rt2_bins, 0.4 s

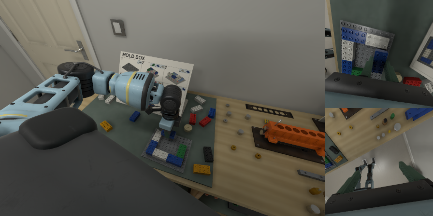R 368 -330 332, 0 0 -100, 0 -100 0, 110. L 429 205 67, 0 1 -100, 98 19 0, 30. Base. Head 33 45. Camera 129 45 565, 59 38 -71, 54 -84 0

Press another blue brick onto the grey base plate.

0 128 128 128 128 128 128 0 128 127 121 128 128 128 254 128 128 128 128 128
